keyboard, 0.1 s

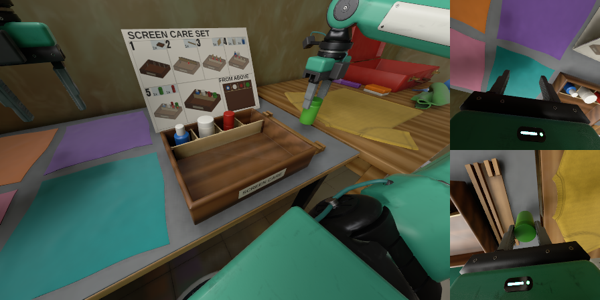R 267 185 441, 0 100 0, 88 0 47, 43. L -317 120 262, 0 100 -1, 79 1 61, 66. Base. Head -36 40. Camera 280, 0 65 76, 100 0 0

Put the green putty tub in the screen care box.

R> a12 r13 s2 x8
